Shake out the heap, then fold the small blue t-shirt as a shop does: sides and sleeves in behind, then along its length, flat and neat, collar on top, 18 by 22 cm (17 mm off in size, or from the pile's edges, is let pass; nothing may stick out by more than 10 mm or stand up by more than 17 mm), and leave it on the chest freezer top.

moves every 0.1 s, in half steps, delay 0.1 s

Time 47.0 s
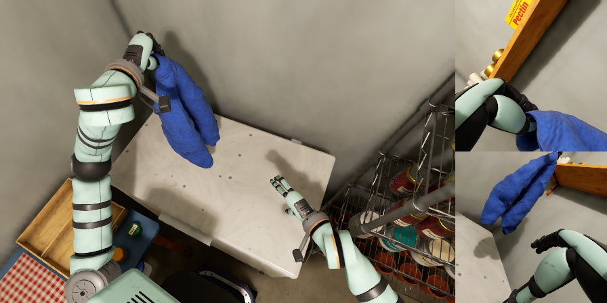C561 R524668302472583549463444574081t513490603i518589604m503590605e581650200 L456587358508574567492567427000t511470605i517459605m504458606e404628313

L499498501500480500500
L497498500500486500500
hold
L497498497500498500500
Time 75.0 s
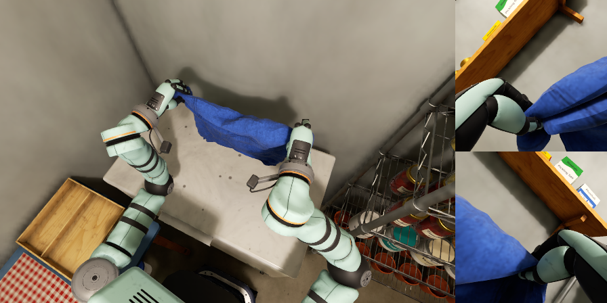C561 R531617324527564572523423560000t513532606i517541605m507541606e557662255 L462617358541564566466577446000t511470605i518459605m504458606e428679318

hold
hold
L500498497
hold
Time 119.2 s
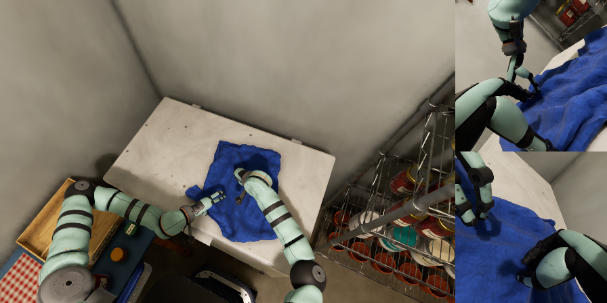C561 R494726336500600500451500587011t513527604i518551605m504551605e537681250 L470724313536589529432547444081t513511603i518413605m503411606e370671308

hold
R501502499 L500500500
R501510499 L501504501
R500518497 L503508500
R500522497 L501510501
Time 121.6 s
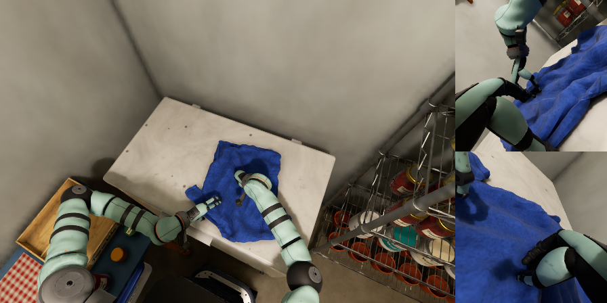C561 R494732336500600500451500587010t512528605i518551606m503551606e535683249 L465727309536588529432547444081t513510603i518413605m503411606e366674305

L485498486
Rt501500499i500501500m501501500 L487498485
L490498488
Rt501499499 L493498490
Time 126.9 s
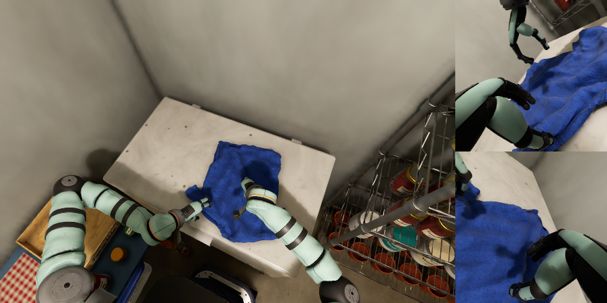C561 R501709316501600497476503597048t513509605i518570605m503569606e553676240 L459715305518597517431525432048t513491605i517430605m503430605e367663309

R515490434494520500500 L499486501486492515500t500502500i500498500m500499500
R512496437494520500500 L499484501486494515500
R511500436494520500500 L499486501485494516500i500498500
R511502433494520500500 L499486501485494516500
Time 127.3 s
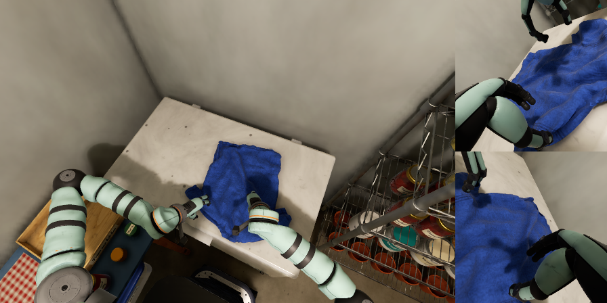C561 R505707302501600494491506599048t513509605i518570605m503569606e561674233 L458712305507600507433510427047t513490605i517430605m503430605e371657311

R509506432494520500500 L499486501483496515500
R506508435494520500500 L499488501485496513500
R504508446494516500500 L500490500489496512500
R502506460496510499500 L500492500492496509500
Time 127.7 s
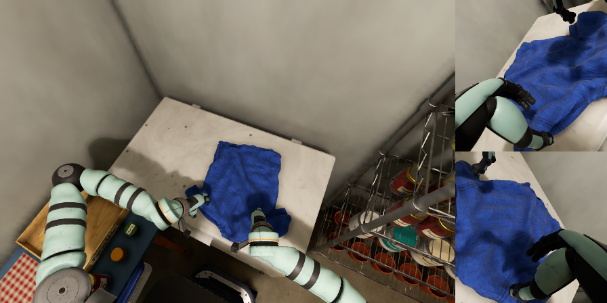C561 R507709288499600491506509599048t513509605i518570605m503569606e566674226 L458710306496600495435494424048t513491605i517430605m503430605e374651313

R501502479497506500500 L500496500495498506500
R500500492
hold
hold
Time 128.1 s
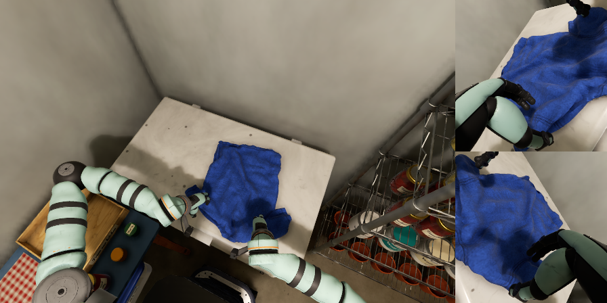C561 R507710284499599490510510599048t513509605i518570605m503569606e567673224 L458710306493599491437489424048t513491605i517430605m503430605e376649314

hold
hold
L499498499
hold
L499498499
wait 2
R498504496501496499500t500503500i500497500m500497500 L497504494501502499500t500497500i500503500m500503500e497498500
R497512494503494500500t500505500i500495500m500495500 L494514489503502497500t500495500i500505500m500505500
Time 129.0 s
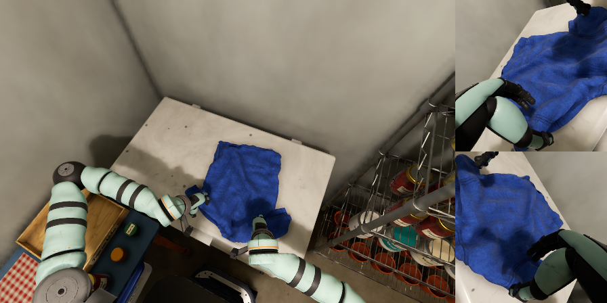C561 R507710284499599490509510599048t513509605i518570605m503569606e567673224 L458710306493599492436489424048t513491605i517430605m503430605e376649314

R496520493506492500500t500505500i500495500m500494500 L492522485504504496500t500495500i500505500
R494526492506490500500t500504500i500496500 L490530485505506494500t500496500i500504500m500504500
R494530492506490500500t500505499i500497499m500498499 L491532486505506494500t500496499i500503500m500501500
R494532492506488500500t500501500i500499500 L494532489505506494500t500499500i500501500m500501500
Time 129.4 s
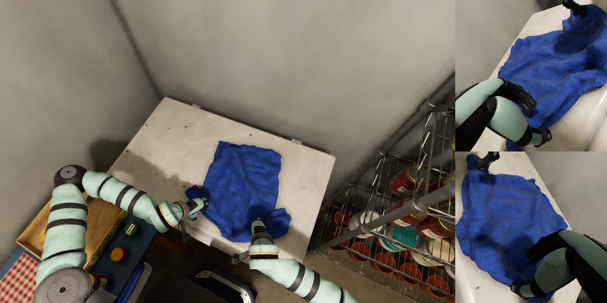C561 R506716283499600493503507600037t513514605i518564605m503563606e567677220 L456716303496600495433494426038t513486605i517436605m503435605e374653313

R497532492506488500500 L496532493505506494500t500495499i500503500m500502500
R498530493506490500500t500499500 L497530494507504496500t500489498i500508499m500505499
R497530494506490500500 L497530494507504496500t500501500i500499500m500501500
R497530494506488500500 L497530497504506496500
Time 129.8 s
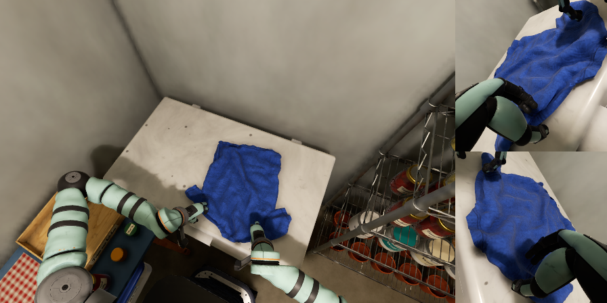C561 R506723282500600497494503600036t513515604i518564605m503563605e567683215 L456723302500600500430500428026t513478603i517441605m503439604e372660311

R498530496506492500500 L501528501504504496500i500496501
R499530499503496500500 L504526504503502497500
R499524499 L506522505
R500516497 L506514505
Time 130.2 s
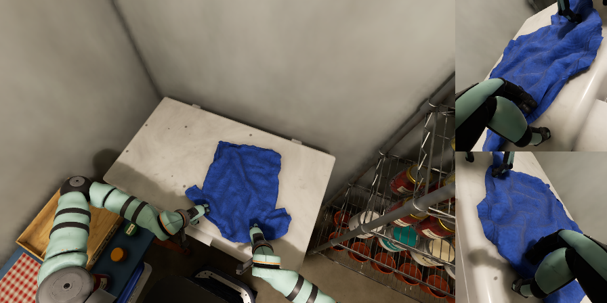C561 R505730282500600500489500599036t513515604i518563605m503563605e566687211 L456730303502600502428503430035t513485604i517437606m503437605e370666310

R500508497 L504506501
R499500499 L501500499
Rm500501501
Lm500499501
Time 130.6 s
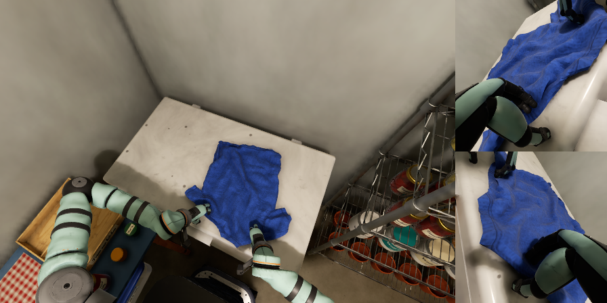C561 R506732282500600500489500599036t513515604i518563605m503563605e565688210 L457732304502600502429503430035t513485604i517438606m503437605e371667309

Rt500503500i500497500m500498500 Lt500497501i500504500m500502501
Rt500505500i500495500m500495500 Lt500495500i500506499m500504500
Lt500495500i500506500m500505500
Rt500504500i500495500m500496500 Lt500494500i500505500m500505500
Rt500504500i500495500m500496500 Li500505500m500505500
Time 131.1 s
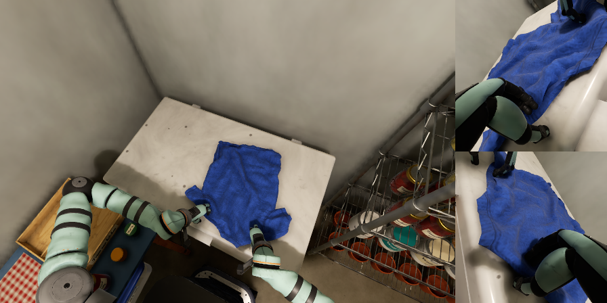C561 R506732282500600500489500599028t513519604i518560605m503559605e565688210 L457732304502600502429503430027t513481605i517442605m503441605e371667309

Ri500495500m500496500 Lt500495500i500506500m500505500
Rt500504500i500495500m500496500 Lt499495500i500506500m500505500
Rt500504500i500495500m500496500 Lt499495500i500506500m500504500
R500500497t500504500i500495500m500496500 Lt500495500i500506500m500504501
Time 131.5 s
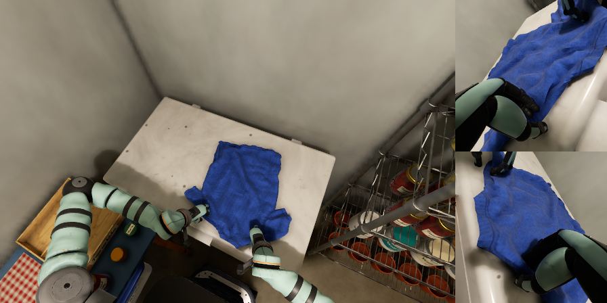C561 R506732282500600500489500599019t513523604i518555605m503554605e565688210 L457732304502600502429503430015t513475605i517448606m503447605e371667309

Rt500504500i500495500m500496500 Lt500495500i500506500m500504501
Rt500504500i500494500m500496500 Lt500495500i500507500m500505500
Rt499504500i500494500m500496500 Lt500494500i500507499m500506500
Rt499504500i500494500m500496500 Lt500494500i500507498m500505500
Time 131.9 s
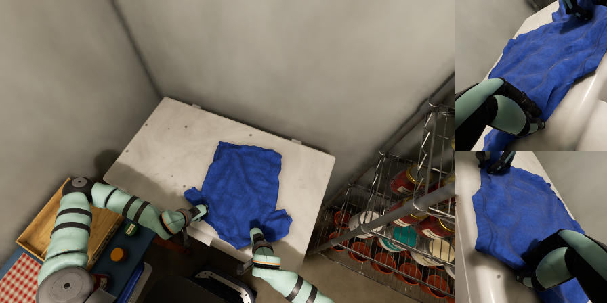C561 R506732282500600500489500599009t513527604i518549606m503549605e565688210 L457732304502600502429503430003t513469605i517454606m504453605e371667309

Rt500504500i500494499m500496500 Lt500494500m500505500
Rt500505500i500493499m500496501 Lt500493499i500504499m500505500
Rt500506499i500494498m500495500 Lt501492498i500502499m500501499
Ri500499500m500495500 Lt502486495i499507497m500502498
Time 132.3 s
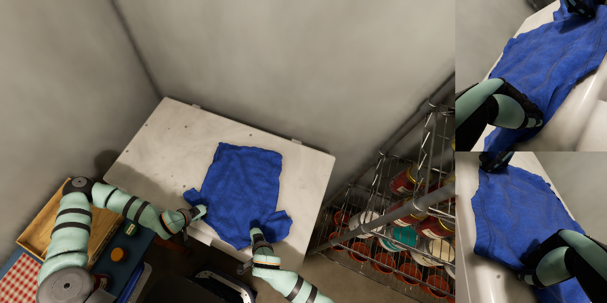C561 R506732282500600500489500599002t513530605i518544606m503545605e565688210 L457732304502600502429503430000t512466606i518458605m503459605e371667309

R499500499t500503499m500494500 Lt503480492i498512495m500504497
Rt501508498i499495499m500498499 Lt503479491i498514494m501506498
Rt501516495i499490496m500496497
Rt502523491i498486494m501495496
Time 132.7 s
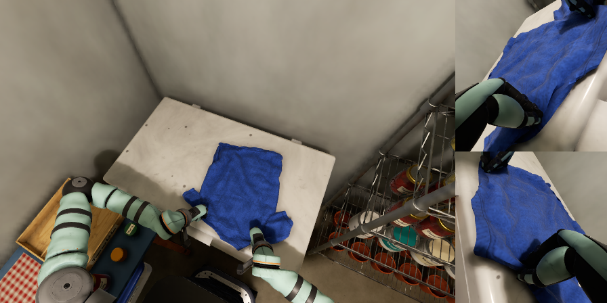C561 R506732282500600500489500599000t513529605i518544606m503541606e565688210 L457732304502600502429503430000t511462604i518459605m503460604e371667309

Rt502523491i498485494 L500500497t503481492m500505497
Ri496487494
Rt502523491m500493497
Li497513494
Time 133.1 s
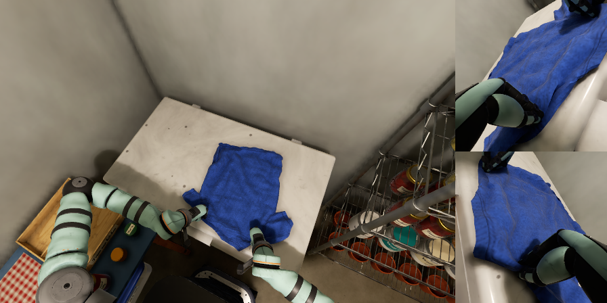C561 R506732282500600500489500599000t512532605i521541605m504542605e565688210 L457732304502600502429503430000t512461604i519459605m504461604e371667309

Rm500492496 Lt503481492
L499502499
hold
L500500497
hold
Lt503480491m500506497
Li496513494
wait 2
R500502497
R500500497
hold
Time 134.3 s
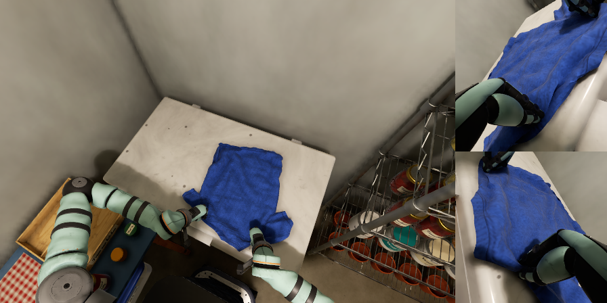C561 R506732282500600500489500599000t512532605i522540605m503542605e565688210 L457732304502600502429503430000t512460604i519461605m504461604e371667309

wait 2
R500494497 L499492499
R500484497 L499484499
R499474499t503523491 L500474497
R499466499 L500466497
